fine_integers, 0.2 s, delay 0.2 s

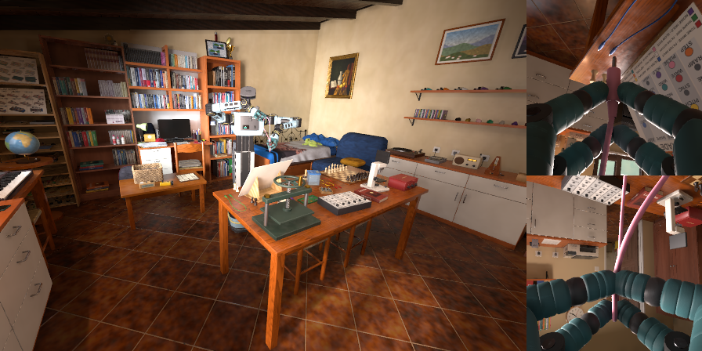R 549 6 1305, 61 62 -49, -71 70 0, 0, tips 19 -4 110, 19 6 109, -19 7 129, -19 -6 129. L 473 91 1057, 40 -51 -76, 70 71 -10, 5, tips 19 9 131, 19 -11 131, -19 -5 130, -19 5 130. Base. Camera 2289 -571 1457, -90 30 -33, 30 95 4
54939,586,130526,-8154,19609,4757,0,1857,-426,10968,1857,629,10931,-1857,659,12929,-1857,-650,12935,47297,9075,105702,9067,23245,-4668,451,1874,933,13072,1857,-1137,13146,-1857,-520,12967,-1857,530,12956,0,0,0

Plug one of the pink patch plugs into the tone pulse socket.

55149,1451,130422,-8189,19651,4688,0,1857,981,9660,1857,-1457,8755,-1857,272,12774,-1857,-269,12783,47447,9775,105567,9027,23221,-4790,0,1872,-322,12506,1857,1157,11946,-1857,1129,12052,-1857,-1122,12040,2156,-1547,-363
